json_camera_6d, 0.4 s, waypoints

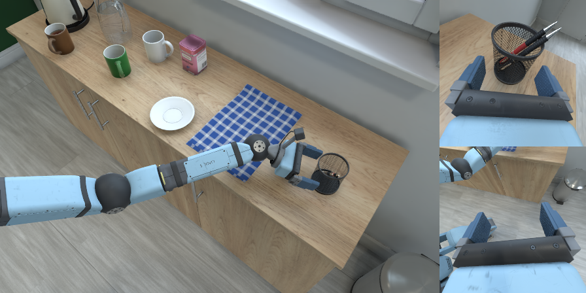R -111 356 394, 25 -33 91, 96 20 -19, 94. L 264 63 886, 94 35 5, -26 79 -55, 94. Camera 1557, -2 -57 -82
{"right": {"position": [-0.111, 0.356, 0.394], "rotation": [0.121, -0.922, -0.369, 0.961, 0.202, -0.190], "gripper": 0.094}, "left": {"position": [0.264, 0.063, 0.886], "rotation": [0.231, -0.498, -0.836, -0.264, 0.795, -0.546], "gripper": 0.094}}

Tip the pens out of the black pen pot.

{"right": {"position": [-0.111, 0.356, 0.394], "rotation": [0.121, -0.921, -0.370, 0.961, 0.202, -0.189], "gripper": 0.094}, "left": {"position": [0.303, 0.079, 0.890], "rotation": [0.239, -0.487, -0.840, -0.261, 0.801, -0.539], "gripper": 0.094}}
